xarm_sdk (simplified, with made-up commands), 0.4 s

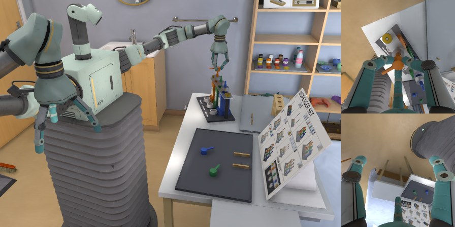R 278 -417 1176, 0 0 -100, 0 100 0, 142, tips 0 -82 147, 71 41 147, -71 41 147. L 427 629 1022, -1 0 -100, 93 37 -1, 21, tips 0 18 146, 16 -9 147, -17 -10 146. Base. Camera 764 -868 1537, -35 81 -47, 93 38 -2
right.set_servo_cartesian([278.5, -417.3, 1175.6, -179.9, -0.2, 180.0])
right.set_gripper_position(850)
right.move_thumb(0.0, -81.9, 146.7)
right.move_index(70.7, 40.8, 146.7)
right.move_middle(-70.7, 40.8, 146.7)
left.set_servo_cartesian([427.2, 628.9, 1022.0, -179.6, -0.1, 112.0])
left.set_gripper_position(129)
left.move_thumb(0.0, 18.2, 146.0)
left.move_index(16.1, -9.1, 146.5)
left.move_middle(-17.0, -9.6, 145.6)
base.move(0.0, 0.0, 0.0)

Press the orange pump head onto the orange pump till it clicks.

right.set_servo_cartesian([278.2, -417.6, 1175.5, -180.0, -0.2, 180.0])
right.move_thumb(0.0, -81.8, 146.7)
left.set_servo_cartesian([426.7, 629.0, 1019.0, -179.6, -0.1, 111.9])
left.set_gripper_position(37)
left.move_thumb(0.0, 3.2, 139.0)
left.move_index(-2.9, 2.9, 134.5)
left.move_middle(1.0, 0.3, 135.6)
base.move(0.1, 0.2, 0.0)
